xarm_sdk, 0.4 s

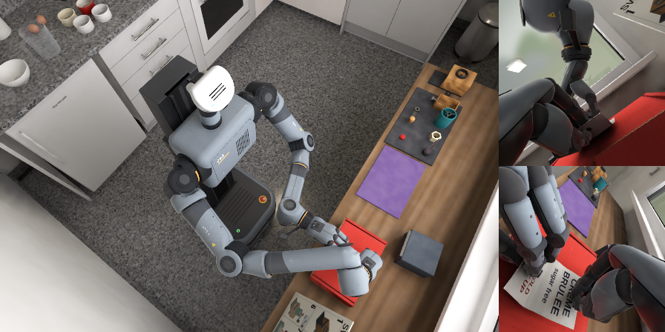R 700 -45 92, 18 -2 -98, 13 99 0, 0, tips 16 40 123, 24 50 124, 6 51 124, -13 52 121. L 614 -49 100, 79 4 -61, -61 -2 -79, 0, tips 16 -40 122, 24 -52 124, 6 -52 123, -13 -50 120. Base. Camera 536 -339 1175, -31 30 -90, 79 61 -6
right.set_servo_cartesian([699.8, -44.9, 92.5, -180.0, 10.4, 172.7])
right.set_gripper_position(0)
right.move_thumb(15.7, 40.5, 122.6)
right.move_index(23.8, 50.5, 124.2)
right.move_middle(5.6, 51.1, 124.1)
right.move_ring(-13.0, 51.5, 120.7)
left.set_servo_cartesian([614.0, -49.0, 100.3, -127.4, 0.6, -87.5])
left.set_gripper_position(0)
left.move_thumb(15.9, -39.8, 122.4)
left.move_index(23.9, -51.8, 124.3)
left.move_middle(5.6, -52.4, 122.9)
left.move_ring(-12.9, -50.1, 119.9)
base.move(0.0, 0.0, 0.0)

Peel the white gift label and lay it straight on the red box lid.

right.set_servo_cartesian([700.4, -46.2, 88.1, -179.9, 10.3, 172.6])
right.move_thumb(15.8, 42.1, 121.4)
right.move_index(23.8, 49.9, 124.5)
right.move_middle(5.6, 50.5, 123.8)
right.move_ring(-13.4, 51.6, 120.8)
left.set_servo_cartesian([614.8, -49.6, 99.1, -127.5, 0.7, -87.5])
left.move_thumb(16.6, -50.4, 118.5)
left.move_index(23.0, -45.0, 121.4)
left.move_middle(5.6, -48.9, 121.0)
left.move_ring(-13.1, -50.3, 120.2)
